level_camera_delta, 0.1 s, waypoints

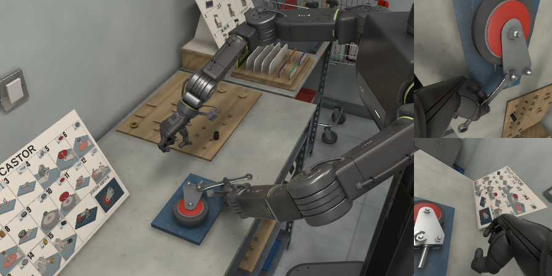R -95 797 983, 0 100 0, -88 0 -48, 15, tips 14 20 91, 14 59 91, 5 36 62, -9 34 56, -18 33 50. L 53 875 933, -15 0 99, 0 -100 0, 0, tips 12 -35 103, 19 -47 105, 6 -47 104, -9 -36 47, -18 -35 43. Base. Camera 938, 0 61 79, 100 0 0

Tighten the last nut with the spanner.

R500500501500501500501t499500500i500500500m500500499r500500500l500500500 L500500498500501500501t501487495i499509497m499507497r500500500l500500500 B500500500
